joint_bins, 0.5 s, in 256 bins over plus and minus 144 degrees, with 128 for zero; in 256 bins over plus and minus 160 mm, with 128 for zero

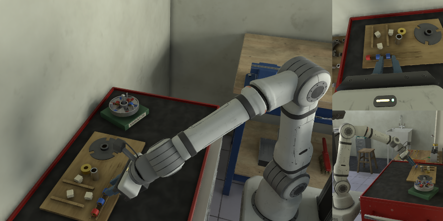R joints -39 6 108 -43 40 -113, 546 273 50, 67 -1 -74, -1 -100 0, 23. Torso joints 327. Base. Camera 272 709 708, 21 -75 -62, -96 -28 0

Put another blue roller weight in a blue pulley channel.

128 129 128 127 127 129 52 128 128 128 128
